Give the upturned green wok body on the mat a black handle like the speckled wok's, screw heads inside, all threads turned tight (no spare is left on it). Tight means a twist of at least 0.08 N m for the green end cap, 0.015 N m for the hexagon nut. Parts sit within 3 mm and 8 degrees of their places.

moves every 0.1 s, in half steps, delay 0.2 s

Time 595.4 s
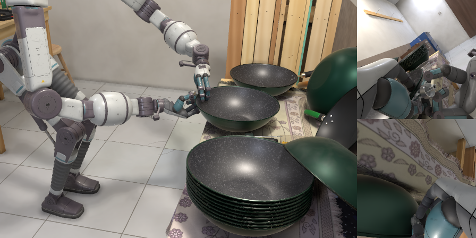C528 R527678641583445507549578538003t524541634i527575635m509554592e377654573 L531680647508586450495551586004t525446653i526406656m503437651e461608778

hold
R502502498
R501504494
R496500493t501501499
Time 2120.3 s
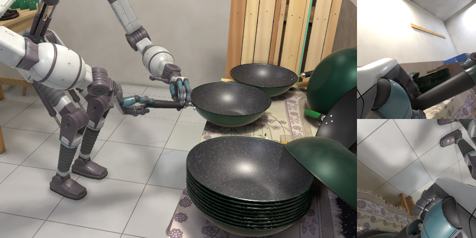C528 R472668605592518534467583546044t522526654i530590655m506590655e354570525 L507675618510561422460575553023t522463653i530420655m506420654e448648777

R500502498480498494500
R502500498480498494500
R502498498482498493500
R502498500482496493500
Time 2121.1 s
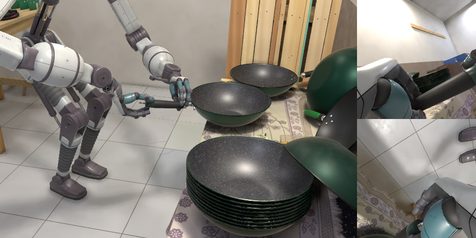C528 R472668605592518533473593525044t522525654i530590655m506590655e348577527 L507675618510561422460575553023t522463653i530420655m506420654e448648777

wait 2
Rt500504500i500496500m500496500
Rt500506500i500495500m500494500
Ri500494500
Rt500500499i500494500m500494500
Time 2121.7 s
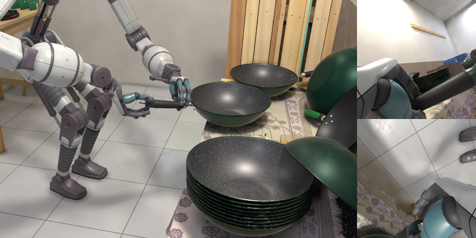C528 R472668604593518533473593525039t522528654i530587655m506587655e348577527 L507675618510561422460575554023t522463653i530420655m506420654e448648777

Ri500494500m500494500
Ri500494500m500494500
Ri500494500m500494500
Ri500494500m500494500
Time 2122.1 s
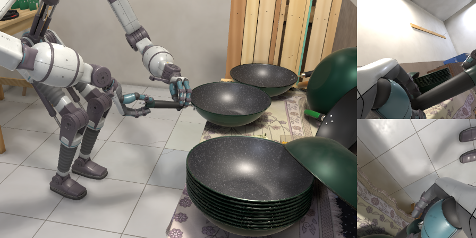C528 R472668604593518533473593525032t522527653i530580655m506580655e348577527 L507675618510561422460575553023t522463653i530420655m506420654e448648777

Ri500494500m500494500
Ri500494500m500500499
Ri500494500 Lt502480494m500506497
Rt500503500i500498499m500497499
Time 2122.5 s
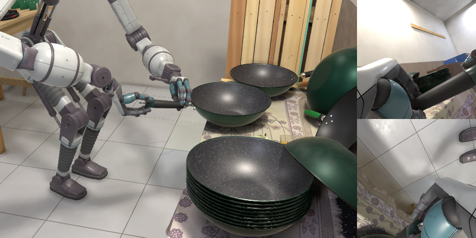C528 R472668604592518533472593525028t522526653i530574655m506575656e348577527 L507675618510561422460575553023t522463653i530420655m506420654e448648777

Rt500507499i500497498m500495499
hold
Rt500508499i500497499
Ri500496499
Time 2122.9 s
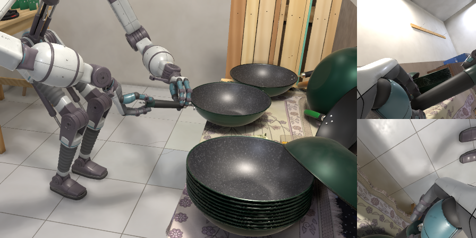C528 R472668604592518533472593525027t521527653i530572654m506575655e348577527 L507675618510561422460575553023t522463653i530420655m506420654e448648777

Rt500508499
Rm500496499
hold
R500500502504500501500
R500502502511502504500
R500502500517504505500
R500500500518504507500
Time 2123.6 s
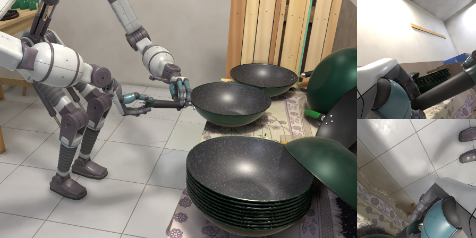C528 R472669605592518533471591529026t521527653i530572654m505575655e349576527 L507675618510561422460575553023t522463653i530420655m506420654e448648777

R502500502518502507500e527472491
R500500502520502506500
R500500502520502506500t501509499m501495498e525474493
R500500500518504509500t501508499
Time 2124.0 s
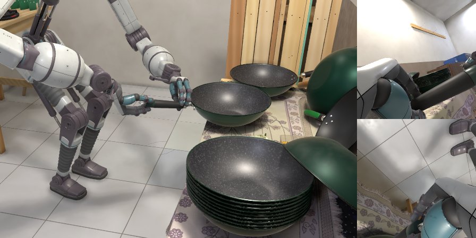C528 R472669605592518534469586540026t521527653i530572654m505575655e353571525 L507675618510561422460575553023t522463653i530420655m506420654e448648777

R500500502518504507500i499497499
R500500502518502507500
R500500502518502507500
R500498502518504507500
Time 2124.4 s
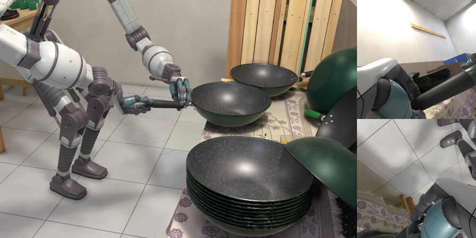C528 R472669605593518533466578552026t522527653i530572654m506575655e353571525 L507675618510561422460575553023t522463653i530420655m506419654e448648777

R500498502520504506500
R500500502519502504500
R500500502522504506500
R500500502533508512500
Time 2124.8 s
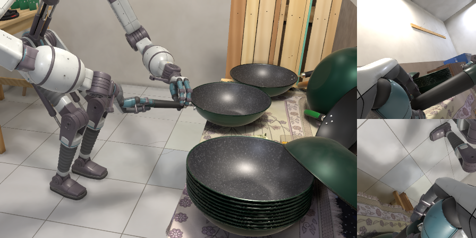C528 R472669605592518533464569563026t522527653i530572654m506575655e349576527 L507675618510561422460575553023t522463653i530420655m506419654e448648777

R501500504546510517500
R501498504557510519500
R502498502561512520500t500510498i500496499
R502498502564512522500t500511498i500495499m500494498e497542517
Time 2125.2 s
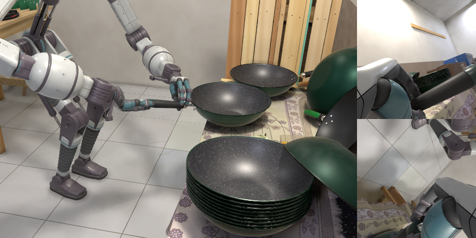C528 R472669605592519533462539584026t522527653i530572654m506575655e345584530 L507675618510561422460575553023t522463653i530420655m506419654e448648777

R502498502566512522500
R502498502566514522500i500495498
R502500502566514522500
R502500502564512522500
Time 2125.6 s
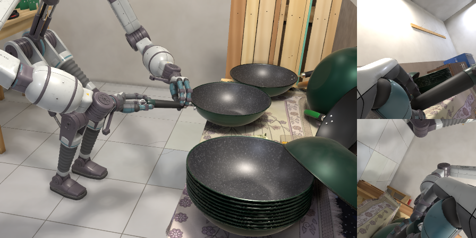C528 R472669605592518533467495594025t522528653i530572655m505575655e344593534 L507675618510561422460575553023t522463653i529420655m506419654e448648777

R502500502564512524500e504542520
R502500502564514524500
R500500502564514522500
R500500502566512522500
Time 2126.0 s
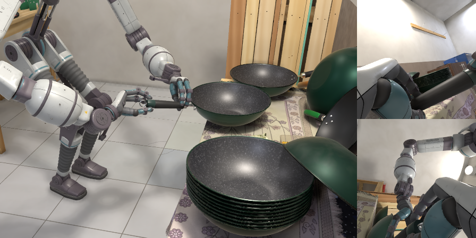C528 R472668605592519533481447583025t522528653i530572654m505575655e344602538 L507675618510561422460574553023t522462653i529419655m506419654e448648777

R501500504566512524500
R501502504564514524500
R501502504564514524500e491532524
R501500504564512524500
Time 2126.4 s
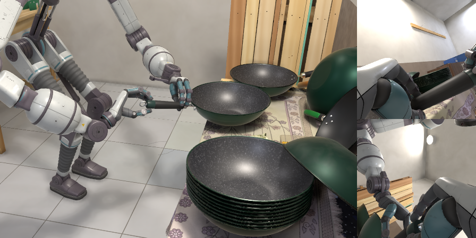C528 R472668605593518533502410543025t522528653i530572654m505575655e342610544 L507675618510562422460574554023t522463653i529420655m506419654e448648777

R503500504564512524500m501493497
R501502504564514524500
R501502504566514524500
R501500504566512524500
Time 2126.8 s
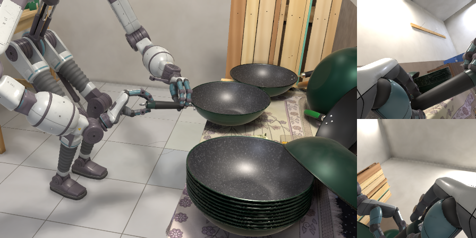C528 R472667605593519533521402496025t522528653i530572654m506575655e338616549 L507676618510562422460574554023t522463653i529420655m506419654e448648777

R501500504564512524500e481516518
R501502504564512524500
R501502506564512524500
R501502506566512524500
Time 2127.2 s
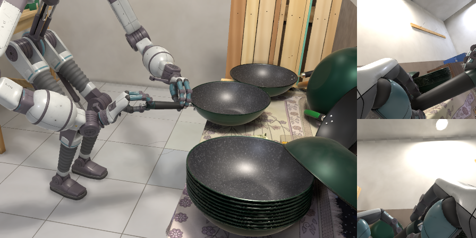C528 R473667605593518533533417455025t522528653i530572654m506575655e334619553 L507675618510562422460574554023t522463653i529420655m506420654e448648777

R501502506566512524500e482506512
R499502506564512524500
R501502504564512524500
R501502504564512524500e488498502
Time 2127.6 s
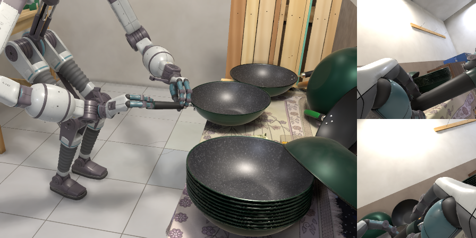C528 R473667604593518533538455419025t522528653i530572654m506575655e329620555 L507675618510562422460574554023t521464653i529421655m506420654e448648777

R501500506564512524500
R501502506566512525500
R499502506564512524500
R499500506546508517500e505486487
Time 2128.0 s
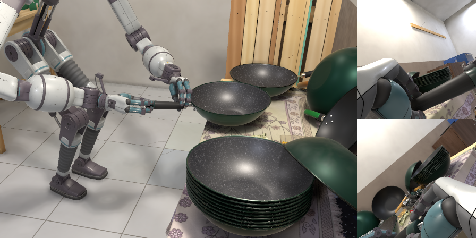C528 R473667604593518533533504406025t522528653i530572654m506575655e327619555 L507675618510562422460574554023t521464653i529421654m506420654e448648777

hold
hold
hold
hold
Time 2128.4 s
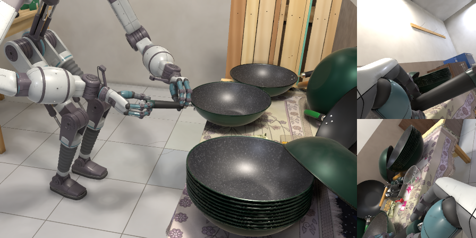C528 R473667604593518533526532409025t522528653i530572654m506575655e327617553 L507675618510562422460574554023t521464653i529421654m506420654e448648777

Rt499507499i499497499m500495498 Lt504479493i500512496m500505498
Rt500502500i500499500m500499500
Rt500499500i500501500m500501500
hold
Rt500499500i500501500m500501500
Ri500501500m500501500
Rt500496500i500504500m500504500
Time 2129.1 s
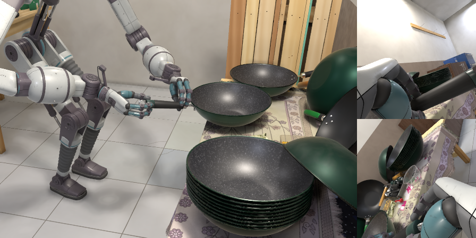C528 R473667604593518533526532409029t523526654i531574655m506577655e327617553 L507675618510562422460574554023t521464653i530421654m506420654e448648777

Rt499494500i500511500m500510500
Rt499493499i499519499m500513499
Rt499497500i499515500
Rt500501500i499507500m500505500
Rt500503500i500499500
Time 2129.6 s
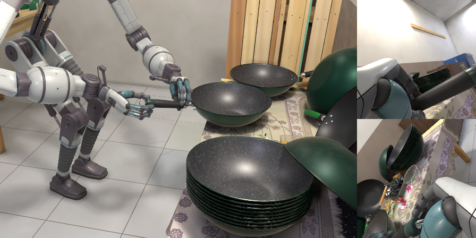C528 R473667605593518533526532409050t522519653i530591654m506589654e327617553 L507675618510561422460575553023t522463652i530420654m506420654e448648777

Rt500504500i500498500
Rt500503500
Rt500503500
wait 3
R500500500463494487500
R500498500427486474500
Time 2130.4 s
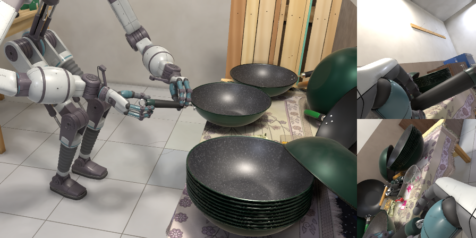C528 R473667605593518533527532409045t522525653i530590654m506590655e327617553 L507675618510561422460575553023t522463652i530420654m506419654e448648777

R499498504412482467500t499501500
R501498504411482465500e517510503
R499500504412482467500
R498498502412482467500
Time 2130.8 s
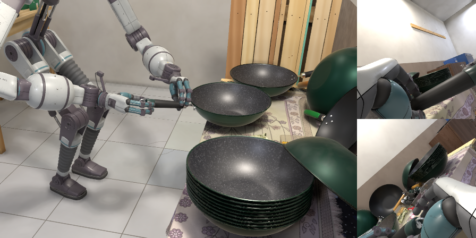C528 R473667605593519533537478410045t522525653i530590654m506590655e328620556 L507675618510561422460575553023t522463652i530420654m506419654e448648777

R499500504411480465500
R499502504409480465500e536488478
R498502502410480467500
R500500500412480467500
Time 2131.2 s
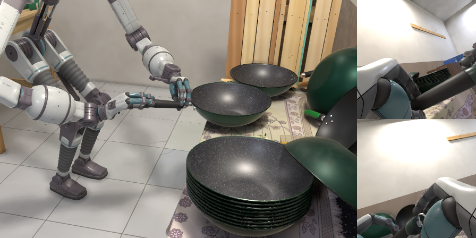C528 R472667606593518533533420450044t521526653i530590654m506590655e334619553 L507675618510561422460575553023t522463652i530420654m506419654e448648777

R500502500412480467500
R498502500412480467500e532462465
R498502500410480469500
R500502498410480469500
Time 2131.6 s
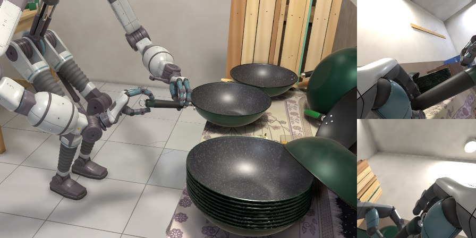C528 R472668606593518532510403524044t521526653i530590654m506590655e340614547 L507675618510561422460575553023t522463652i530420654m506419654e448648777

R500504498410480467500
R500502498410480467500
R499502496410480469500
R499502496410482469500e509434462
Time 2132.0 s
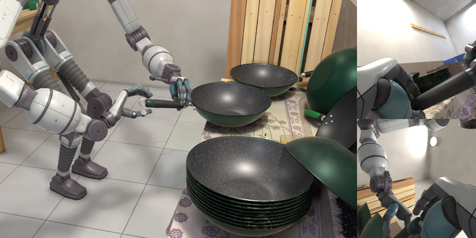C528 R472668606593517532486434574044t521526653i530590654m506590655e343604540 L507675618510561422460575553023t522463652i530420654m506419654e447648777

R499500496410482469500
R501500496411480471500
R501500496413482471500
R501500496417484472500
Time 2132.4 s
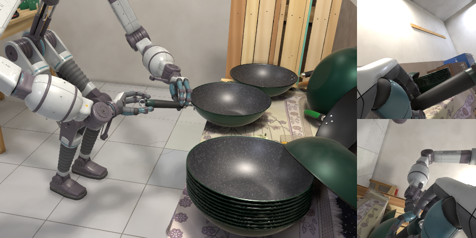C528 R472669605593517533465508593044t521526653i530590654m506590655e344590532 L507675618510561422460575553023t522463652i530420654m506419654e448648777

R500498498434486478500
R500498498456490486500
R500502498467494490500
R500502498468494492500
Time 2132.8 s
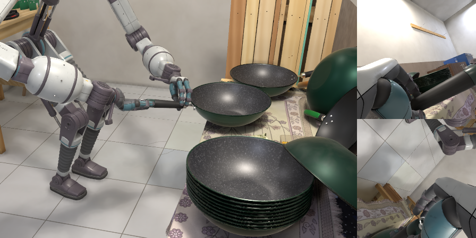C528 R472669605593517534463557573044t521526653i530590654m506590655e346580529 L507675618510561422460575553023t522463652i530420654m506419654e448648777

R500500498467494490500
R502500498470494492500
R500502498476496493500
R501502496480496494500e521478494
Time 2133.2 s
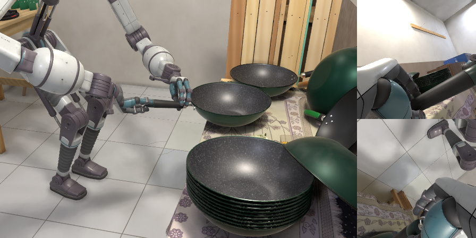C528 R472669605593518534465575556044t521526653i530590654m506590655e351573526 L507675618510561422460575553023t522463652i530420654m506419654e448648777

R500500498481496496500e508492498
R500500498481496496500
R500500498482498493500
R502500498482498493500
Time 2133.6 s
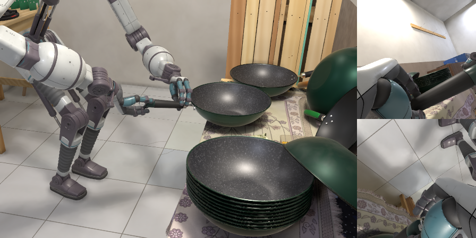C528 R472669605592518534467584544044t521526653i530590654m506590655e353570525 L507675618510561422460575553023t522463652i530420654m506419654e448648777

R502500498480498494500
R502500498480496494500
R500500498482496493500
R502498500487498495500
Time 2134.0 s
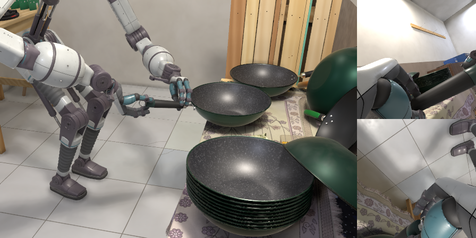C528 R472669605592519534470590531044t521526653i530590654m506590655e350575527 L507675618510561422460575553023t522463652i530420654m506419654e448648777

hold
R500502500498500498500
hold
hold
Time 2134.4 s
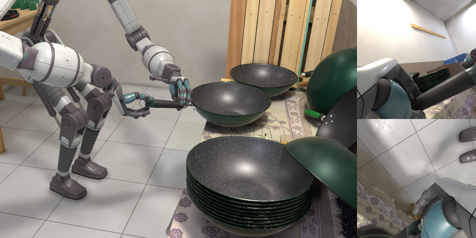C528 R472668605592518534472593525044t521526653i530590654m506590655e349577527 L507675618510561422460575553023t522463652i530420654m506419654e448648777

hold
R500500500t500503500i500497500m500496500
Rt500505500i500496500m500494500
Ri500496500 Lt504480495i499514496
Rt500499500i500496500m500494500
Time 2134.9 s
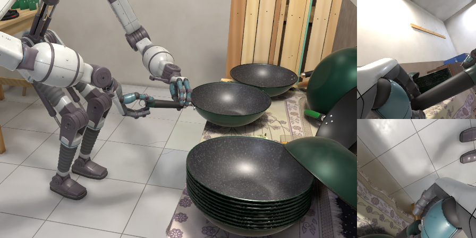C528 R472668604592518534473593525039t521528653i530587654m506586655e348577527 L507675618510561422460575553023t522463652i530420654m506420654e448648777

Ri500496500m500494500
Ri500496500m500494500
Ri500496500m500494500
Ri500496500m500494500
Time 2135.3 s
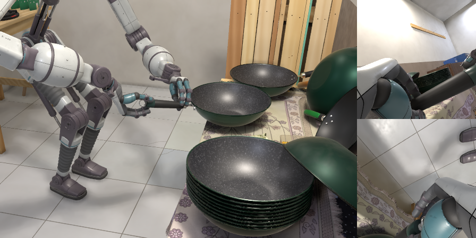C528 R472668604592518534473593525035t521526653i530583654m506580655e348577527 L507675618510561422460575554023t522463653i529420654m506419654e448648777

Ri500496500m500494500
Ri500495500m500497500
Ri500495500m500500499
Ri500495500
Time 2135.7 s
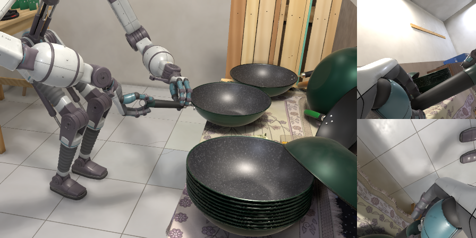C528 R472669604592518534473593525031t521525653i530578654m506575655e348577527 L507675618510561422460575554023t522463653i529420655m506419654e448648777

Ri500495500
Ri500495500
Ri500495500
Rt500506500i500499500
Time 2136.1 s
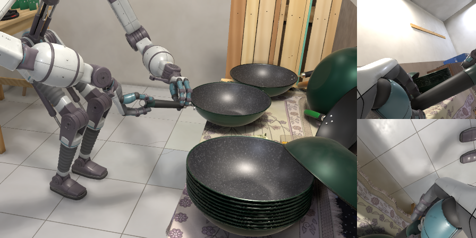C528 R472668604592518534473593525029t521525653i530573655m506576654e348577527 L507675618510561422460575554023t522463653i529420655m506419654e448648777

Rt501510499i500498499m500498500
Rt501513498i500496498m500497499
Rt500510498
Rt500511498i500492497m500495498
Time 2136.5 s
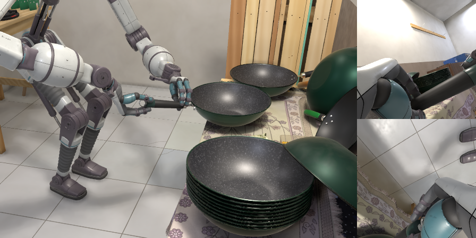C528 R472668604592518534473593525025t522528653i530572654m505575654e348577527 L507675618510561422460575554023t522463653i529420655m506419654e448648777

hold
Rt500511498i500493498 Lt503480494
hold
R500500500504502501500
R500500500513502504500
R500502500518502507500
R500500502518504507500
R498500502518504507500e523474491
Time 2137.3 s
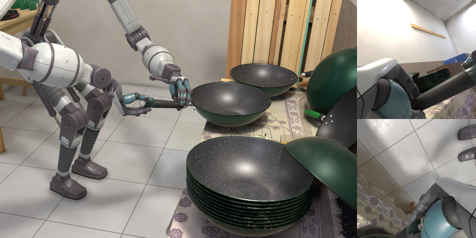C528 R472668604593518534471591531025t521528653i530572655m505575654e350575526 L507675618510561422460575554023t522463653i529420655m506419654e448648777

R498500502520502508500e527470491
R500500502520502508500
R500502500518504507500
R500500500518504507500
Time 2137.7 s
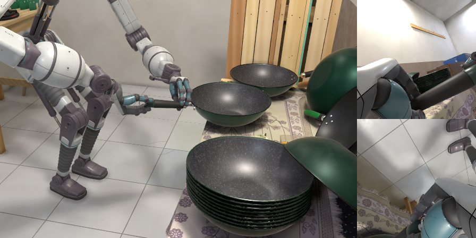C528 R472669605592518534467583546025t521528653i530572655m505575654e354570525 L507675618510561422460575554023t522463653i529420655m506419654e448648777

R500500502518502507500
R498500502518502507500t502510498i499495498
R498498502518502507500m501496499
R500498502517504505500t502510499
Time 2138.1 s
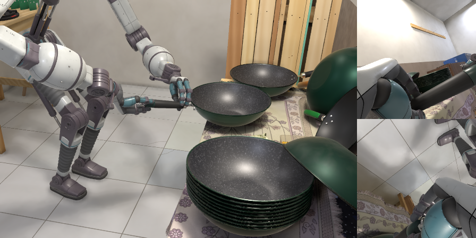C528 R472669604592518533465576555025t521528653i530572655m505575654e352572526 L507675618510561422460575554023t522463653i529420655m506419654e448648777

R500500502517504505500
R500500502524504507500
R501500504537506513500
R501500504548510517500
